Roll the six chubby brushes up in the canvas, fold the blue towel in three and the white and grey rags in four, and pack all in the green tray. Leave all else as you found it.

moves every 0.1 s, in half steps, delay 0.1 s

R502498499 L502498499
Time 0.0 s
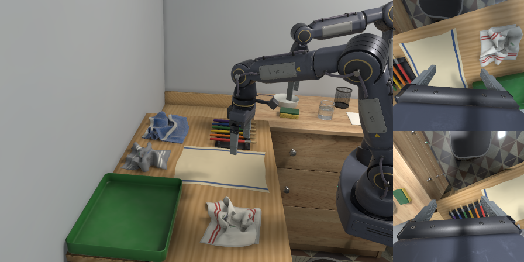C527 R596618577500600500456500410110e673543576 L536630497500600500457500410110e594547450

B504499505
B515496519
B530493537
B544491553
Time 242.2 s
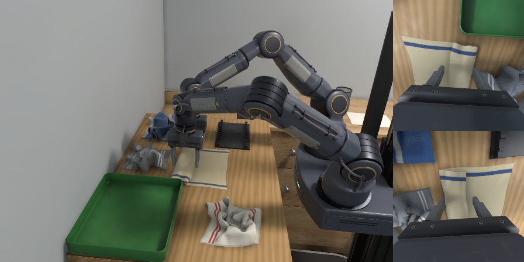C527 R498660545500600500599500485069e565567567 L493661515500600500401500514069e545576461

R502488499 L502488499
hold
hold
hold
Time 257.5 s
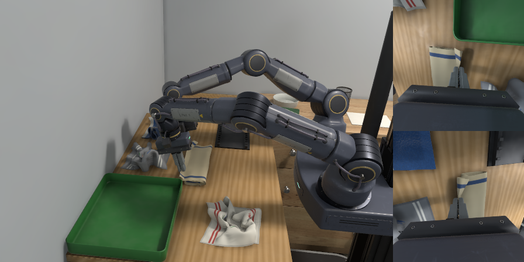C527 R496664549526596496596474486002e554583566 L491664512526596496405526514002e538589470

hold
hold
R502498499501500502540 L502498501501500502540
R502496499501500502540 L501498502501500504540
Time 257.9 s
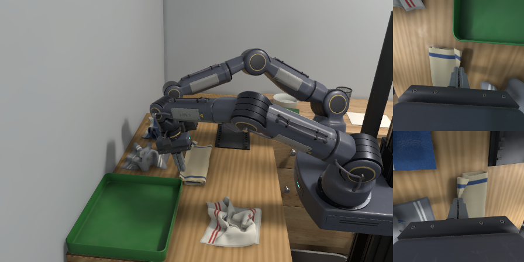C527 R496664549525597496596474486002e554583567 L491664512526597496404526514002e538589470

R502494499502500506540 L500494500502500506540e499500490
R500494500502500508540 L500494500500500508540
R500492500501500510540 L502492499501500510538
R501494502500500508500 L502492499500500508500
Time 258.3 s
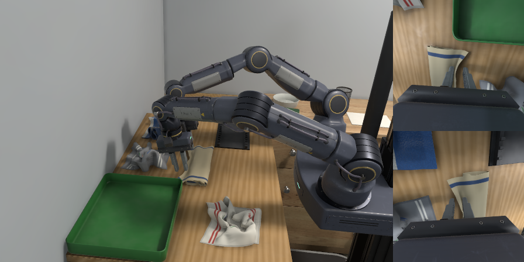C527 R496663549522598497597478486026e556581567 L490664512521598497403521514029e539588468

R501494502502500506500 L500494500502500506500
R500498500501500504500 L500498500501500504500
R502498499
L502498499
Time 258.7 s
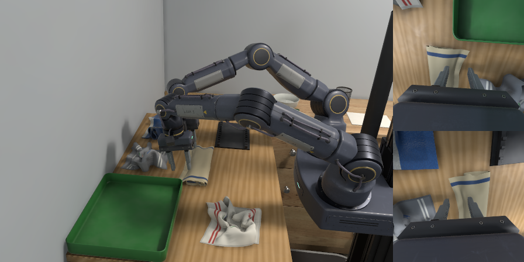C527 R495663549518598497597482486044e557578567 L490663512517598497403518514045e540585466

hold
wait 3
R503494503501500502500 L504496501501500502540
R506486509501500504500 L509492502501500504540
R511474516500500508500 L513484503500500508540
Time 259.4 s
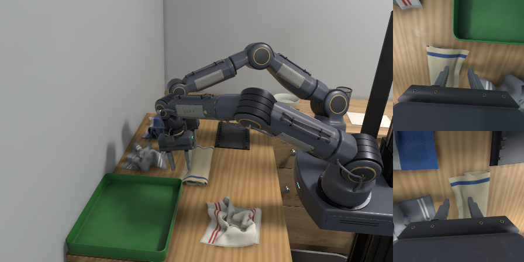C527 R495663549517598498597483486044e558577567 L490663512517598498403517514045e540585466

R516466522501500510500 L518480504501500510540
R519456530501502512500 L523478508501500512532
R521450538501504512500 L528478513503500512500
R522452544503512510500 L528480519503500510500
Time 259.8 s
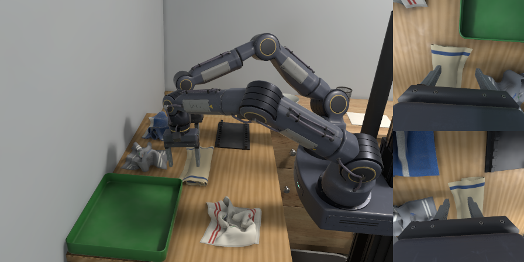C527 R499655555509600498598491485044e566566572 L494659513509600498401509514094e544577462

R524454549502522508500 L529486523500500508500
R524458551502526506500 L528492526500500506500
R525460555502528506500 L528494528502500506500
R525460553504530505500 L528496528502500506500
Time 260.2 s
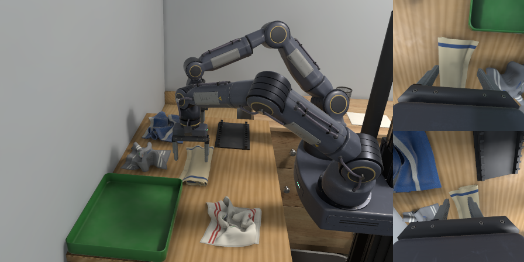C527 R503647564504600499596496473044e573560576 L499657517504600499401504515094e547573463

R525462553503530503500 L526498528502500506500
R526464551501530504500 L523502525
R528470548501530502500 L518504522501500502500
R527474545500532500500 L515506519
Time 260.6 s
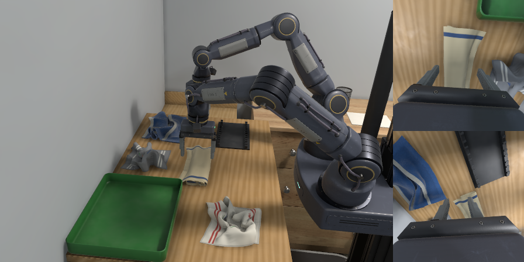C527 R508639575500600500588500453044e582554581 L504656523500600500401500514094e549570465

R529478544500532500500 L511508516
R528480542500532500500 L508510514
R528480540500532500500e521488502 L508510514
R523482537502530499500 L508508512
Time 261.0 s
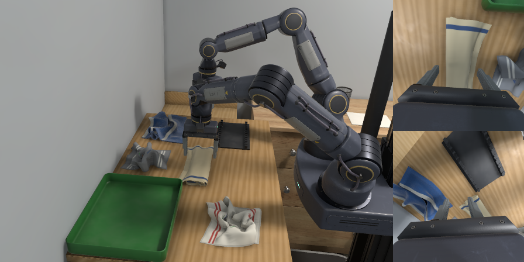C527 R514634585500600499573500431044e589550584 L507659527500600500401500515094e548571468

R520482530502524499500 L506506509
R516488521500516500500 L505504505
R510492514500510500500 L505502503
R505496505500506500500
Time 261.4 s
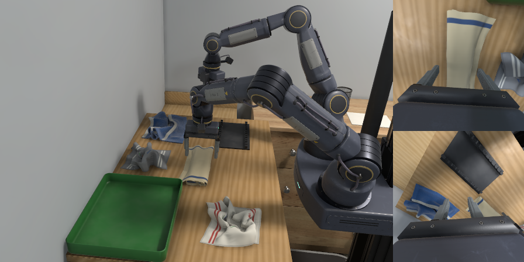C527 R517631591500600500562500421044e592548584 L508660529500600500401500515094e548572469

L502500499
hold
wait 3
L501498498
hold
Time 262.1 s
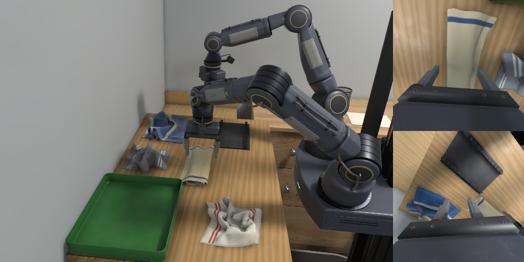C527 R518631591500600500560500420044e593548584 L508660529500600500401500515094e548572469

hold
L501498498
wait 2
L502502499
L502504499
L502510499
L501514498
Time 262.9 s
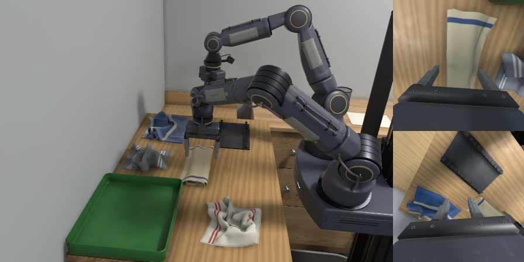C527 R518631591500600500560500420044e593548584 L508661529500600500401500515094e548572469

L501518498
L500522500
L500524500
L500522500
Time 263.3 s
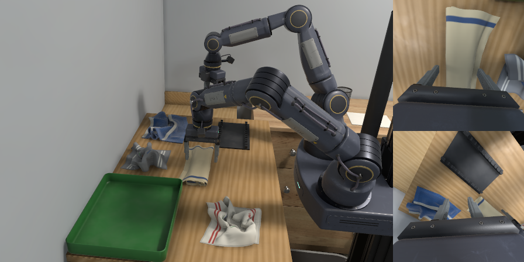C527 R518631591500600500560500420044e593548584 L507665529500600500401500515094e546574470

L502518499
L502516499
L501512498
L501506498
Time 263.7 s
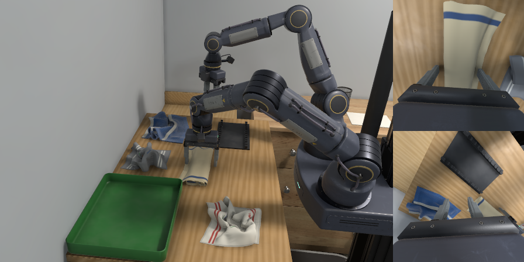C527 R518631591500600500560500420044e593548584 L507669529500600500401500515094e545576470

hold
hold
hold
L502498499501500502497
hold
